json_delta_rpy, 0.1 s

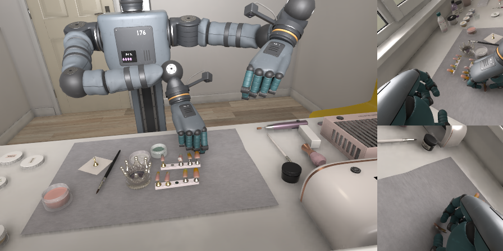R 409 158 3, -5 -2 -100, 94 34 -5, 11, tips 17 28 106, 17 66 108, 6 43 74, -10 40 66, -21 39 59. L 450 291 162, -14 -17 -97, -77 64 0, 15, tips 17 -26 106, 18 -67 107, 6 -43 74, -10 -40 66, -22 -39 60. Camera 983 102 384, -88 6 -47, 10 99 -5

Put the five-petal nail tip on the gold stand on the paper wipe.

{"right": {"position": {"x": 0.1, "y": -0.6, "z": -1.3}, "rotation": {"roll": -0.1, "pitch": 0.1, "yaw": 0.5}, "grip": 0.09, "thumb": {"thumb_x": -0.2, "thumb_y": 2.3, "thumb_z": -0.5}, "index": {"index_x": 0.0, "index_y": -3.0, "index_z": 0.0}}}
